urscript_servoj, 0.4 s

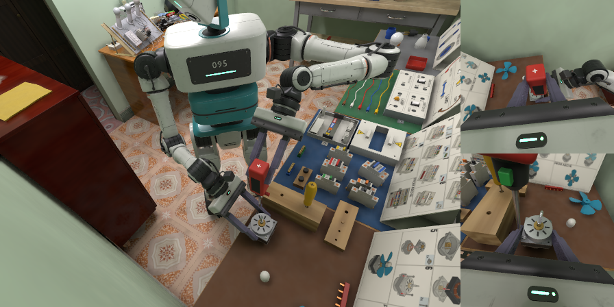R joints 19 0 -23 99 -152 69 -23, 552 41 42, 51 60 -62, 76 -65 0, 74. L joints 92 48 -80 123 -115 59 43, 514 48 259, 58 -49 -65, -64 -77 0, 42. Torso joints 368. Base. Camera 863 -25 759, -66 1 -75, 13 99 -10
servoj([0.3401, 0.0006, -0.4084, 1.7311, -2.6453, 1.1986, -0.3960]) # right
rq_move(108) # right
servoj([1.6013, 0.8336, -1.4028, 2.1515, -2.0012, 1.0302, 0.7506]) # left
rq_move(172) # left
set_torso([0.368])
set_base([0.000, 0.000, 0.0000])

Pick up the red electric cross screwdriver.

rq_move(128) # right
servoj([1.5822, 0.8328, -1.4056, 2.1225, -1.9677, 0.9773, 0.6602]) # left
rq_move(192) # left
set_base([0.000, 0.000, -0.0003])
